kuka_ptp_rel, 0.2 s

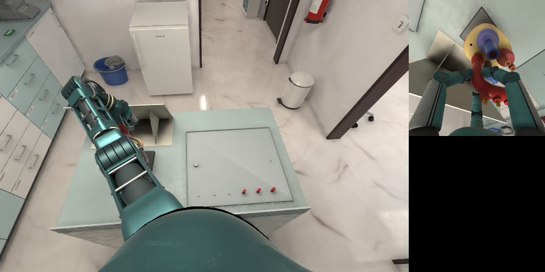R joints -33 58 46 -36 -108 -73, 599 272 1112, 13 12 -98, -16 98 10, 19, tips 0 -17 151, 16 9 152, -15 8 152. Torso joints 837. Base. Head -5 54. Camera 103 -6 1721, 58 -5 -81, -9 -100 0

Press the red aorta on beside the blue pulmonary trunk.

PTP_REL {A1 0.02, A2 0.07, A3 -0.58, A4 0.06, A5 0.26, A6 0.47}
GRIP(3.9)
